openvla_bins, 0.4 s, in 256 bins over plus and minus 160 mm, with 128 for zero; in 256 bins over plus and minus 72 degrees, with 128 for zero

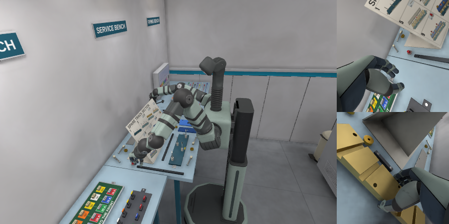R -123 57 1628, 14 79 59, -25 61 -75, 53, tips 13 8 105, 18 73 105, 3 74 105, -10 74 102. L -158 275 962, 6 88 48, 76 27 -59, 22, tips 12 -22 104, 20 -57 105, 5 -57 105, -9 -34 55. Base. Camera 842, -6 -88 -48

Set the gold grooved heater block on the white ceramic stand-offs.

128 112 119 128 128 128 115 130 140 121 127 119 125 128 122 127 128 126 128 128 128 128 128 128 128 70 128 128 128 128 128 128 128 128 128 128 128 128 128 128 128
